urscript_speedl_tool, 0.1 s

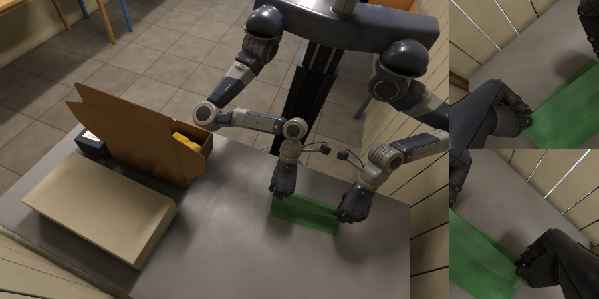R 234 777 380, 5 100 -1, -24 0 -97, 0, tips 15 40 124, 21 51 126, 2 48 124, -13 47 122, -28 49 109. L 403 778 313, -5 100 2, 49 0 87, 0, tips 15 -40 125, 22 -51 126, 5 -50 126, -12 -47 122, -28 -49 110. Base. Camera 1642, 3 81 59, 100 -4 0

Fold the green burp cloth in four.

speedl(in_tool([-0.009, 0.055, -0.077, -0.09, -0.01, 0.04]), a=5) # right
rq_move(255) # right
set_thumb([0.000, 0.000, 0.000]) # right
set_index([0.000, 0.000, 0.000]) # right
set_middle([0.000, 0.000, 0.000]) # right
set_ring([0.000, 0.000, 0.000]) # right
set_little([0.000, 0.000, 0.000]) # right
speedl(in_tool([-0.002, -0.056, -0.075, 0.08, 0.04, 0.04]), a=5) # left
rq_move(255) # left
set_thumb([0.000, 0.000, 0.000]) # left
set_index([0.000, 0.000, 0.000]) # left
set_middle([0.000, 0.000, 0.000]) # left
set_ring([0.000, 0.000, 0.000]) # left
set_little([0.000, 0.000, 0.000]) # left
set_base([0.000, 0.000, 0.00])
